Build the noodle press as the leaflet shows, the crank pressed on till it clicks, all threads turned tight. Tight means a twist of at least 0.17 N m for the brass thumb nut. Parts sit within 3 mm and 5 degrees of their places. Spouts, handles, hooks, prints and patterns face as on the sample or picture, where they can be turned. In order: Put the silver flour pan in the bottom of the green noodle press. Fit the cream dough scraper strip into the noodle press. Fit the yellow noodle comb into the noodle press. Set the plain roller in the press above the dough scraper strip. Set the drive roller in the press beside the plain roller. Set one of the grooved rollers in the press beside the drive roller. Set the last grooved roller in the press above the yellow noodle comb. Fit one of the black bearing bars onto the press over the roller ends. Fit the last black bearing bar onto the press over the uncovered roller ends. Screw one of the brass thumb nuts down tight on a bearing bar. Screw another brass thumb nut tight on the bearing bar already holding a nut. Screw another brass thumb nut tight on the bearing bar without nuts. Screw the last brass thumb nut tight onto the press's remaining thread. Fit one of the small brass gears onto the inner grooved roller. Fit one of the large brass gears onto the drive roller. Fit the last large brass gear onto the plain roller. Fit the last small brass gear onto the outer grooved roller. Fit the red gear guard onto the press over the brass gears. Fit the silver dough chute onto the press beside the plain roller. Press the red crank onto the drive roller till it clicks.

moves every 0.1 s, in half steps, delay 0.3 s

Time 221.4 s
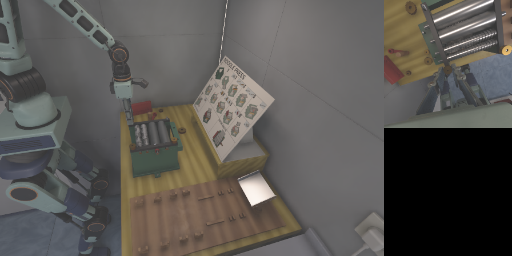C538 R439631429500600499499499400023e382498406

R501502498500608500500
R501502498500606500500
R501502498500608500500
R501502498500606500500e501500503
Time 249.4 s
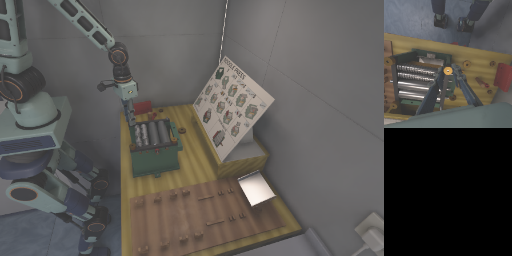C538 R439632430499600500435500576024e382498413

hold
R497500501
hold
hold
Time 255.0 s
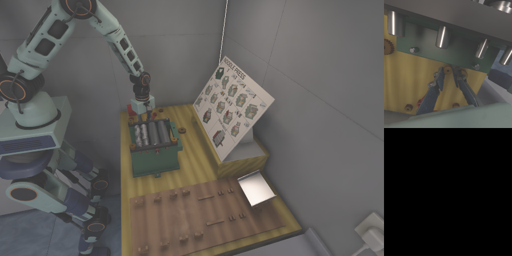C538 R448664455500600499429499430023e419519421

R508432498500558500500e455464489
R510420495500568500500e446462488
R511416493500574500500e443464493
R513420494499576502500
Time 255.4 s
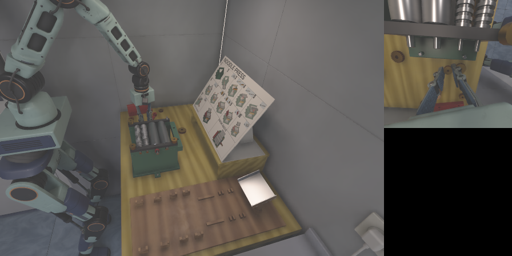C538 R449651455500600499411500454023e410512419

R519428493499576502500
R523438488500576500500
R531450484500578500500
R536460482500578500500
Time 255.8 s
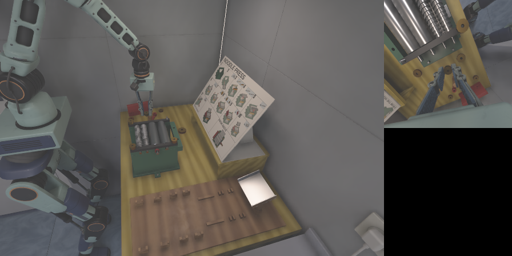C538 R452633453500600499400500509023e398505418

R540472480500576500500
R543480479500574500500
R540488480500562500500
R534494483500550500500
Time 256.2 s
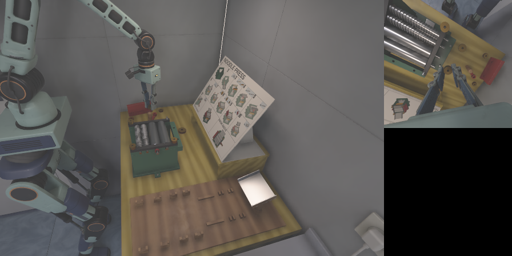C538 R460624450500600500422500563023e396503419

R529500483498544499500e509508524
R531502484498542499500e502510555
R531502484498542499500e498514576
R533500485498544499500e498520583
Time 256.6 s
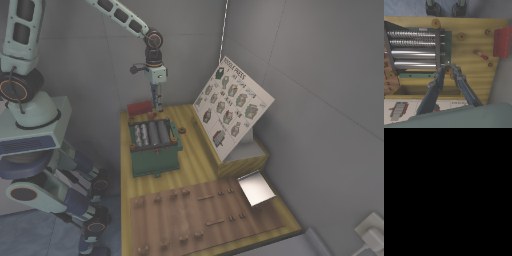C538 R468622445499600500455500589023e398505422

R532504482498542499500e506528583
R532512482498540499500e510534579
R523518486499528497500e512528554
R510520492499512497500e509518527
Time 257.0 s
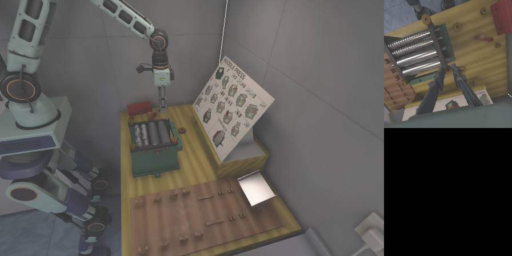C538 R474623442499600500485500599023e399510439

R502514497e504510512
R500506500500502500500e502506508
R500500500e501504510
Re500504512
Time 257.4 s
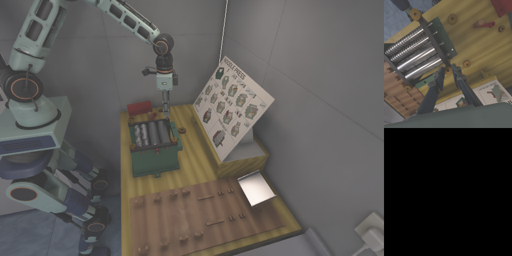C538 R477627441500600500498500600023e401514447

hold
Re498506511
hold
hold
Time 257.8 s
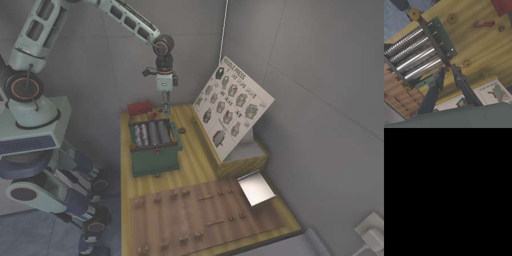C538 R477627441500600500499500600023e401515449

hold
R500502500
R498506499e500506512
R498508499e501510517
R500508500e501510514
